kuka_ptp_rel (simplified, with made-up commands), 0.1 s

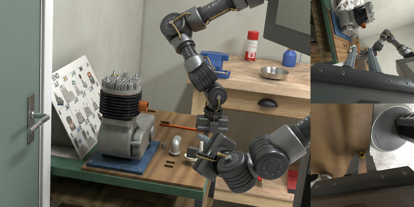R joints 58 25 -124 109 -51 -42 -85, 278 -194 824, 0 0 -100, -95 30 0, 18. L joints 55 45 -97 64 4 67 -69, 536 224 1031, 1 -100 -9, -53 -8 84, 30. Torso joints 933. Base. Camera 1110 1360 1542, -35 -89 -31, -94 34 8

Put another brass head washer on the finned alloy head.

R: PTP_REL {A1 0.35, A2 0.06, A3 0.07, A4 0.67, A5 -0.59, A6 -0.06, A7 0.70}
R: GRIP(13.0)
